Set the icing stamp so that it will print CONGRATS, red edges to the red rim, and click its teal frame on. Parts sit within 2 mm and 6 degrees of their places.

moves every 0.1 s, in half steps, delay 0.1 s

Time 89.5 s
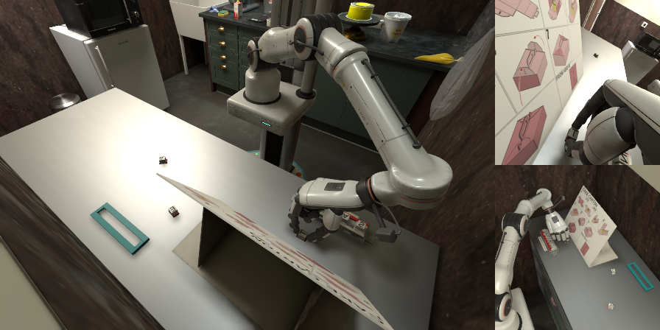C546 R537640322486598489417494555009t521543676i522585679m509562605r486558593l470555585e543549407

Rt500504500i501494500
Rt501504499i501494498m500500499l500500499
R501496503t501510497i502489496m500500496r500500496l500500496
R501488503t502515495i503485494m500499495l501500496
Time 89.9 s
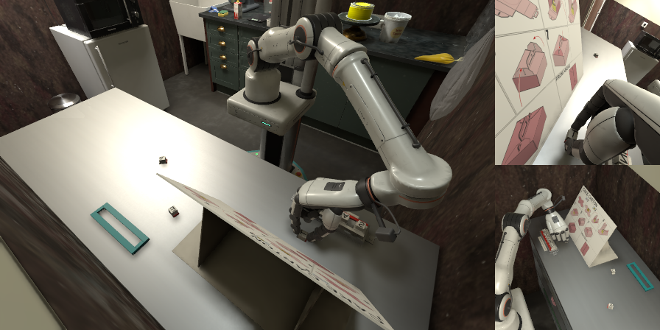C546 R537640322486598489417494555006t521544677i523581679m509562605r486558593l470555584e543549407

R501476503500498500500i502486495m500500495r500500496l501501496
R501452503500490500500t501516496i502485495m500500495r500500496l501501496
R507432504500480500500m500500496r500500496
R519422507500464500500t502516496m500500496r500501496l501501497
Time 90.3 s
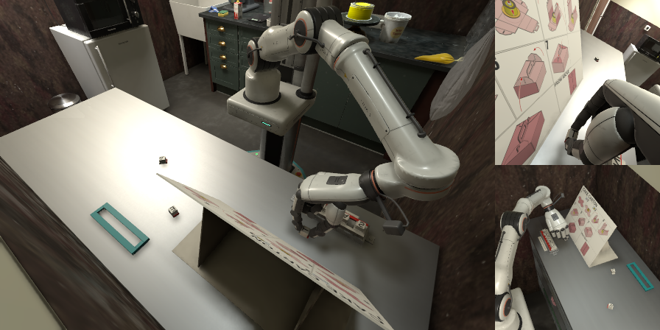C546 R538633322487598488414494551005t521545676i523581678m509562598r486557587l470556579e543546409

R534428509500448500500m500500496r500501496l500501497
R545442511499440502500
R551460512499440502500m500500496r499501496l500501497
R553474513500440500500
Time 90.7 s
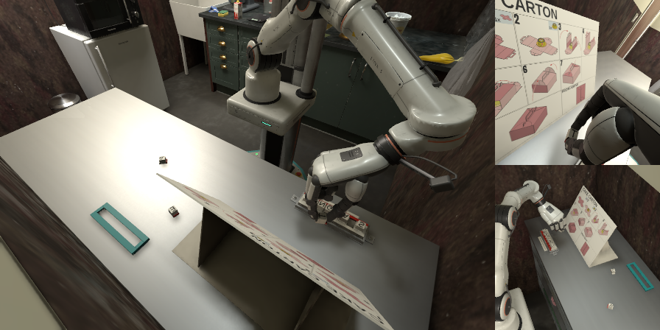C546 R546620324492598484401494513005t521545676i523581678m509562594r486558583l470557575e543529421

R554482511500440500500m500501496r499501497l500501498
R551488512498440499500r500502498l500501498
R552494510498440499500
R552498510498440499500
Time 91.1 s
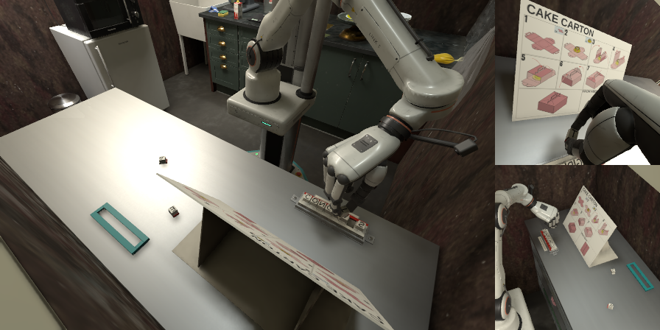C546 R558617326500598482406494467006t521545676i523581678m509563590r486560580l469559572e542518434

R548504510498442499500
R539510509498446499500
R531514507501452498500
R519518504501462498500
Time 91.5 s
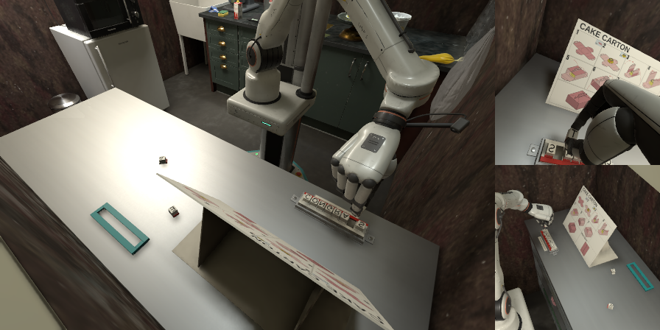C546 R569619328507598484428494431006t521545676i523581678m509563590r486560579l469559572e539512443

R509518501499472497500
R502520501499486497500
R497518501498496499500
R497516501
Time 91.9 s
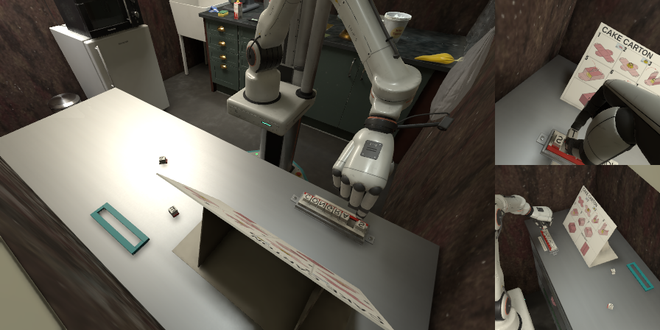C546 R571623328510598486441495419006t521545676i523581678m509563590r486560579l469559572e537510444

R497512501
R499506502
R499502502
R499500502
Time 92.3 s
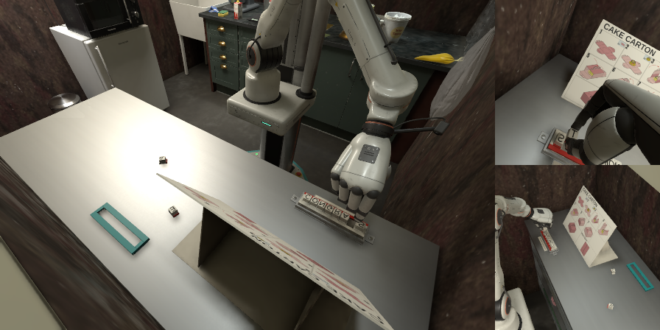C546 R571626328511598485441494419006t521545676i523581678m509563590r486560579l469559572e538511443

hold
hold
hold
R492514505501502498500
R486528508502504497500
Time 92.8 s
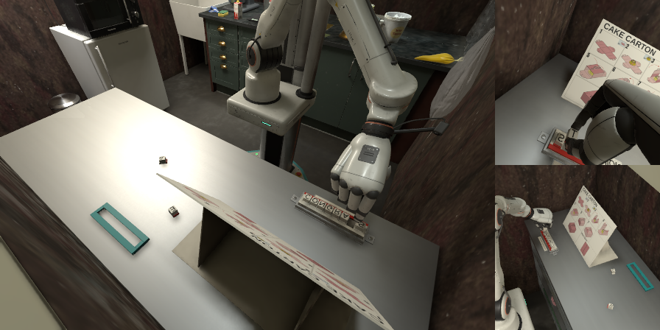C546 R571626328511598485441494420006t521545676i523581678m509563590r486560579l469559572e538511443

R489530507
R496520502500500500500
R499516502
R499514502
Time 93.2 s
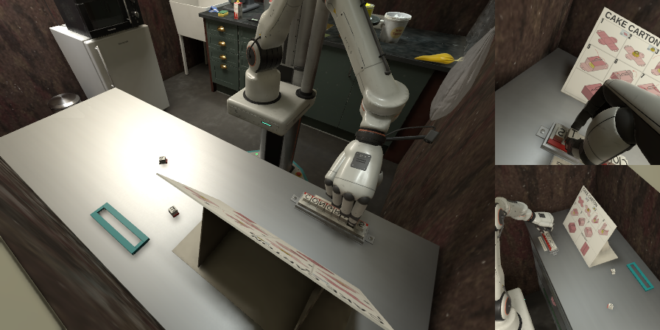C546 R569632329512598486440496420006t521545676i523581678m509563590r486560579l469559572e538512441

R499512502
R499508502
R499504502
R499504502
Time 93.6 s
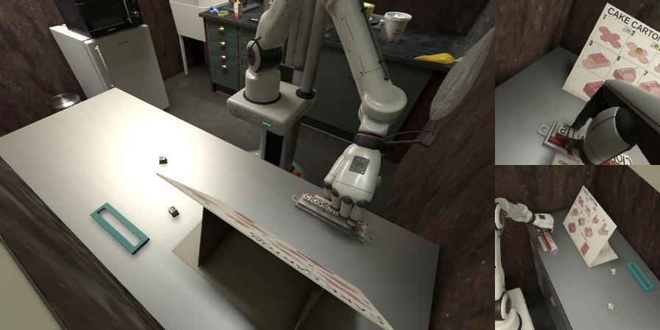C546 R569635329512598486440496420006t521545676i523581678m509563590r486560579l469559572e539513440

hold
hold
Rt501508498i501492498
R499504502501500503500t500499500i500499500
Ri500501500
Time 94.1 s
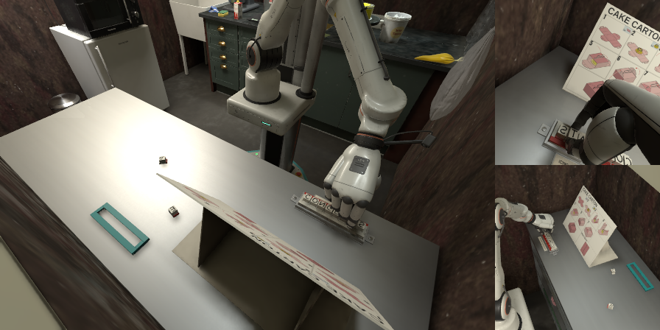C546 R569635329511598487440496420006t521545676i522582679m509563590r486560579l469559572e539513440

Rt500498500i500501499
R498502503t500497500i500501499
R498500503t500496500i500502499
R499490502t500489501i499511500m500501504r500500504l501498505
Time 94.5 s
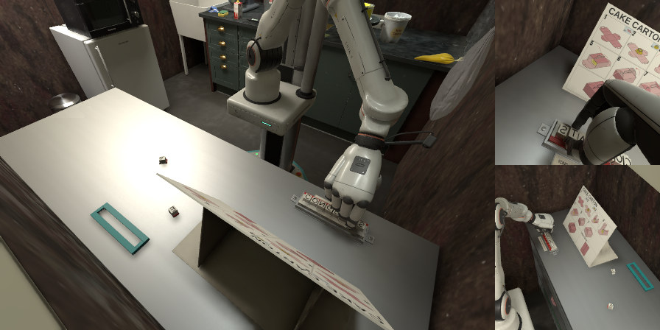C546 R569635329511599487440496420008t521544676i522584678m509563590r486560579l469559572e539513439

R498476503t500482501i499517500m500499506r500498505l500498504
R491456507500500500500t500482500i499519500m499499511r500496506l501498508
R478440513t500484500i499517500r500498507
R447436526t500491500i500511500m500501505l501499503
